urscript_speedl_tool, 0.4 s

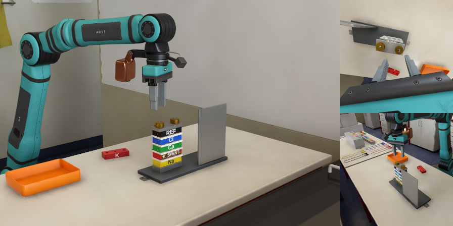R -36 302 1270, 0 100 0, -41 0 -91, 46. Camera 521, 0 25 97, 100 0 0

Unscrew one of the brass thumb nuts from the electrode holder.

speedl(in_tool([0.016, 0.020, 0.060, 0.00, 0.00, 0.02]), a=5)
rq_move(149)
